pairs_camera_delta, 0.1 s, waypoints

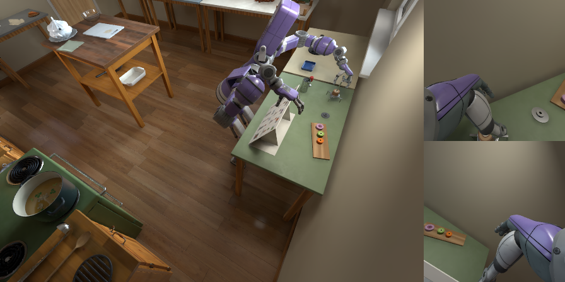R 388 -172 992, 23 64 73, 83 27 -49, 96, tips 15 -12 123, 21 106 124, 4 106 125, -13 107 122. L 921 -403 1409, -17 82 54, -81 -43 40, 44, tips 15 -6 124, 15 -88 126, 6 -44 74, -10 -40 66. Base. Camera 1119, -8 -58 -81

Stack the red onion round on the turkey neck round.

R: position x=+0 y=+0 z=+0 rotation rx=-0.1 ry=-0.1 rz=+0.1 | L: position x=-18 y=+16 z=-15 rotation rx=-0.2 ry=-0.7 rz=-0.6 grip=+1 thumb thumb_x=+0 thumb_y=+0 thumb_z=+0 index index_x=+0 index_y=+0 index_z=+0 middle middle_x=+0 middle_y=+0 middle_z=+0 ring ring_x=+0 ring_y=+0 ring_z=+0 | base forward=+0 left=+1 turn_left=+0.1
